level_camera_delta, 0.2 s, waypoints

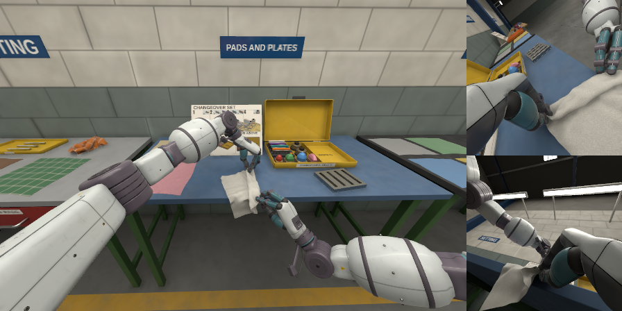R 109 448 450, -63 15 76, -10 -99 10, 0, tips 18 50 153, 29 65 156, 6 66 154. L 79 424 645, 0 100 1, -100 0 1, 0, tips 18 -53 153, 33 -59 154, 7 -63 155. Base. Camera 1301, 0 48 88, 100 0 0

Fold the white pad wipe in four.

R500498499t504511497i500487496m500496498 L500500500500500500500t506474489i495516493m500511494 B500500500
